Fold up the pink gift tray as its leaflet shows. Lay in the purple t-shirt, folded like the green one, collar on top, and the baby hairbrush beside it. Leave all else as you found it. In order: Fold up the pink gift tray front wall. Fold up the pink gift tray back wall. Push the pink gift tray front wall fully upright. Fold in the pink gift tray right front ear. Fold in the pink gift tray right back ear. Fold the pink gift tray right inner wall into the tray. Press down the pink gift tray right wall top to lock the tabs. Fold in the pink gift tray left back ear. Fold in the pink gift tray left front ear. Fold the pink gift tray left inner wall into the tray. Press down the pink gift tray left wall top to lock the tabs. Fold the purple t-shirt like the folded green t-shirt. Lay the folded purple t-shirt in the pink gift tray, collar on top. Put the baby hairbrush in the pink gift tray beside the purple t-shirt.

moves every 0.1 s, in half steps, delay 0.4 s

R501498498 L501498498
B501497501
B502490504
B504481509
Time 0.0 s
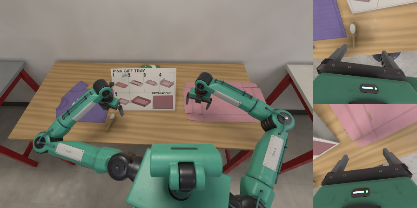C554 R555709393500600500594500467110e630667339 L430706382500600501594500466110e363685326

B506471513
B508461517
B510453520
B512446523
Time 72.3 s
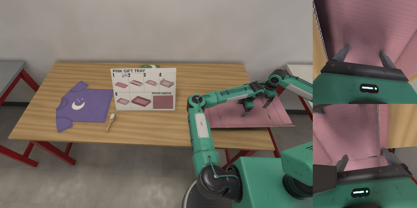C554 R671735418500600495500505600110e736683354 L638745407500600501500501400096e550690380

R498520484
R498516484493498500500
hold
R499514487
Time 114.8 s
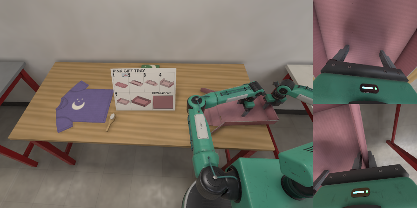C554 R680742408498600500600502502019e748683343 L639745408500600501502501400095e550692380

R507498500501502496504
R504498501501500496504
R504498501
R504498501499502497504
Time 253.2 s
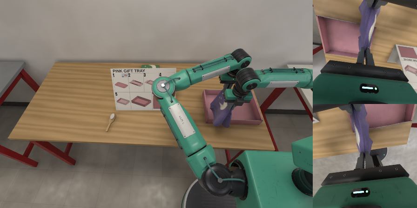C554 R589680367500600501600500496005e681637370 L590680396500600498400500505006e505640366

R499498497
hold
R501498498
hold
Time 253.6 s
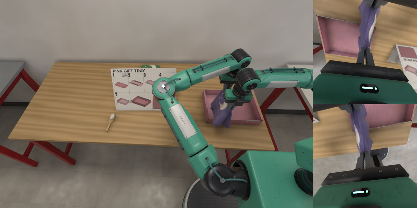C554 R589680367500600501600500496005e681637370 L590680396500600498400500505006e505641366

hold
hold
R503498499 L503498499
R503498507 L503498507
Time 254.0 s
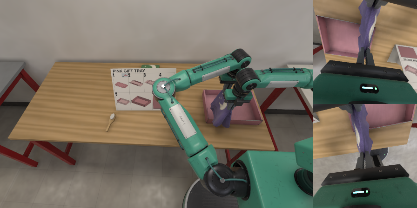C554 R589680367500600501600500496005e681637370 L590680396500600498400500505006e505641366

R503498517 L503498517
R505500529 L505498529
R507500540 L507500540
R509500544 L509500544
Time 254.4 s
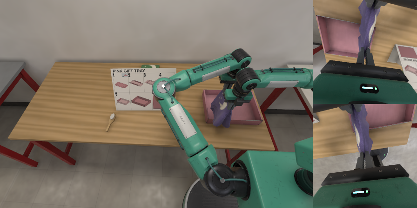C554 R589680367500600501600500496005e681637370 L590680397500600498400500505006e505641366

R507500543 L507500543503500499500
R509500542502500501500 L509498542
R507502540 L507500543e522500510
R507504543 L507502543e527496510
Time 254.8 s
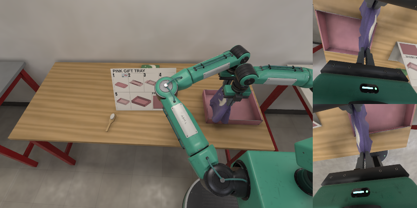C554 R590680375500600501600500496005e681638371 L591680404500600497400500505006e508641367

R507506543 L507504543
R509508542 L509508542
R509514537 L509514537
R507526529 L507526529
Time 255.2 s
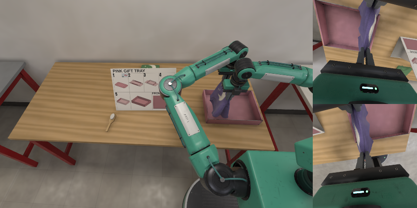C554 R591680384500600502600500496005e682640371 L592681414500600498400500505006e512642370

R506536520 L506536520
R503540509e502518504 L504540512
R502542504 L503542507
R503542499 L503544499
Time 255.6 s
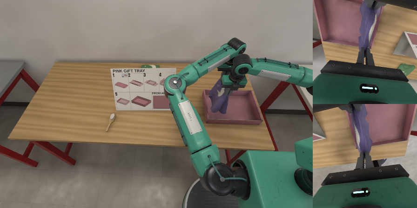C554 R592683393500600501600500496005e682642372 L594684423500600498400500505006e517643372

R501542498 L501542498500498500500e498522503
R501534498 L501534498e501514503
R502524497 L501524498500500500500
R502512497 L502510497
